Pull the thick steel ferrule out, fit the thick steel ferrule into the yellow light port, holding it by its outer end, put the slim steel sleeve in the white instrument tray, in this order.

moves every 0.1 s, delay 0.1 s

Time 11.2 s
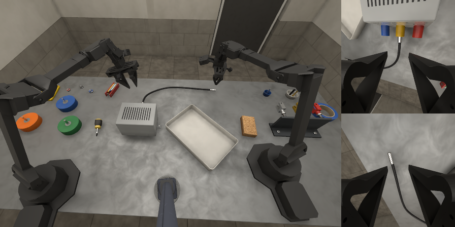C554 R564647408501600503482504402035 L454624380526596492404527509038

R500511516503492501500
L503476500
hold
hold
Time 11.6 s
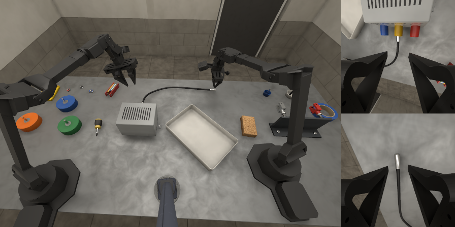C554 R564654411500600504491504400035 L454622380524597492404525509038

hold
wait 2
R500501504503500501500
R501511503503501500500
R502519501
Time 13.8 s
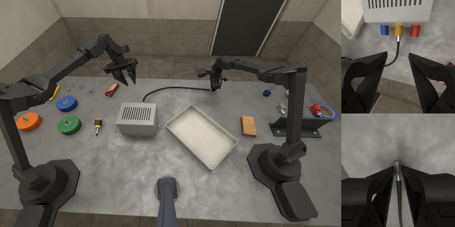C554 R565664411501600505491505401011 L454622380524597493404525509038

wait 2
R496476503504500501500
R492458503505501502500
R489440499506502503500
R485426494506503504500
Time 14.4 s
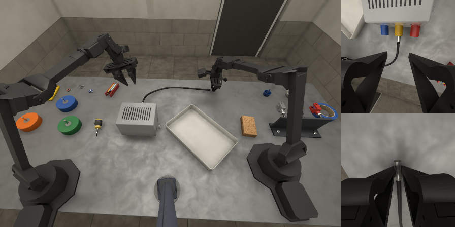C554 R565662410501600504490504401011 L454622380524597493404525509038

R483427483506507505500
R481437469504511505500
R478452454504515505500
R475467441503518506500
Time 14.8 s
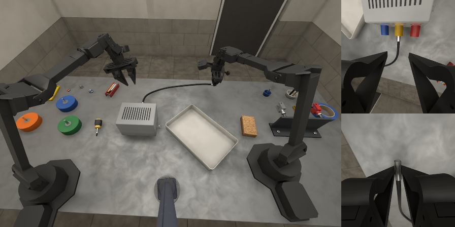C554 R561645404499600506481506402011 L454622380524597493404525509038

R472478435504521507500
R471484433504522507500
R471488434504523508500
R472489435503523508500
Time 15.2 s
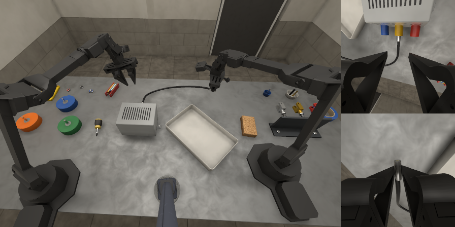C554 R553642384496600508457505410011 L454622380524597493404525509038

R473489436504523507500
R473489436504522507500
R472492434504522507500
R471495434503521508500
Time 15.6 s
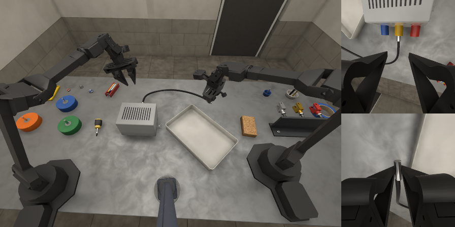C554 R545642364494599511434504425011 L454622380524597493404525509038

R472501436503521507500
R475508442503519507500
R479522455502514505500
R484534469502509503500
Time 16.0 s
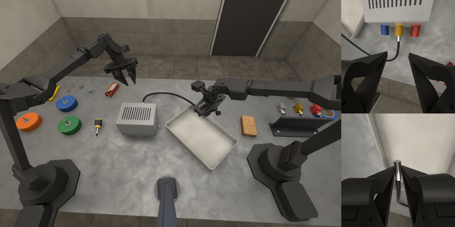C554 R536645344492599514417501444011 L454622380524597493404525509038

R489540481501505501500
R493541488501503500500
R496532493
R497522496
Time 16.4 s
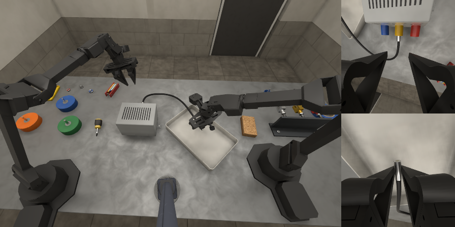C554 R533657338492598515414501449011 L454622380524597493404525509038

R498512498
hold
R498501499500500501500
hold
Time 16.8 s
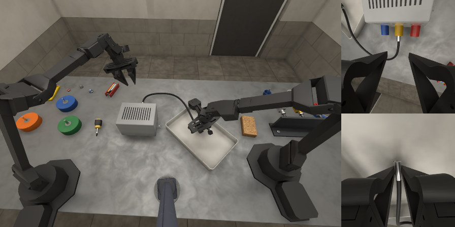C554 R533662337492598516414501449011 L454622380524597493404525509038

hold
R499499499500500501511
hold
R498498499
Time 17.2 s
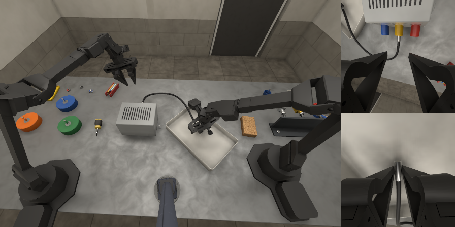C554 R533662337492598516414501449021 L454621380524597493404525509038

hold
R498498500500500501511
hold
R498495500
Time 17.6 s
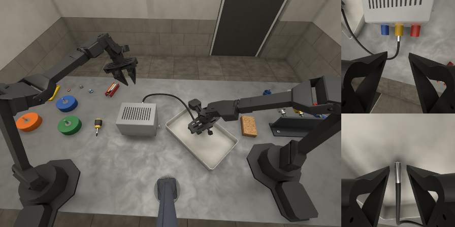C554 R533662337492598515414500450032 L454621380524597493404525509038

R495482502501499502500
R492466503502499504500
R490449505
R490438507503500506500
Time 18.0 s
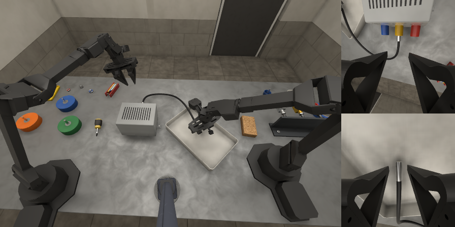C554 R533657337492598515414501449033 L454621380524597493404525510038

R500436508
R511437511
R523440517
R530443522
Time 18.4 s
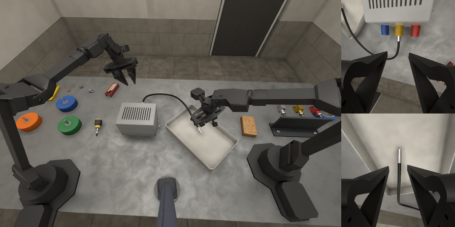C554 R536641339490598516414500449033 L454621380524597493404525510038

R529452522
R522461519
R512472513
hold
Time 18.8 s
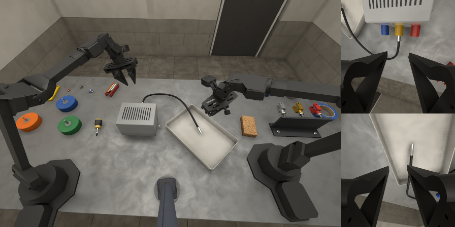C554 R545631344490598516414500449033 L454621380524597493404525510038

hold
hold
R497488503
hold
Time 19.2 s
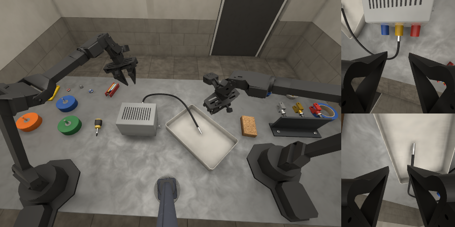C554 R546631345491598516414500449033 L454621380525597493404525510038

hold
hold
hold
hold
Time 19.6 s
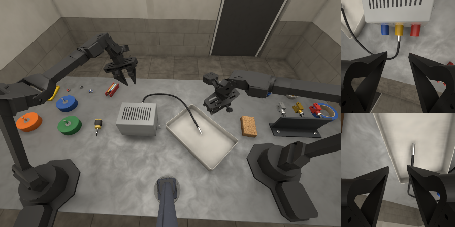C554 R546630345490598516414500449033 L454621380525597493404525510038

hold
hold
hold
hold
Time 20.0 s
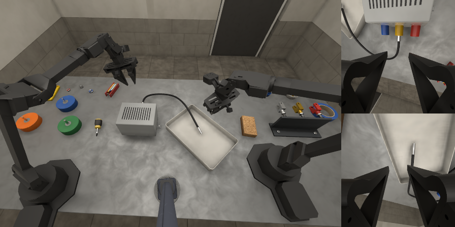C554 R546630345490598516414500449033 L454621380525597493404525510038

done
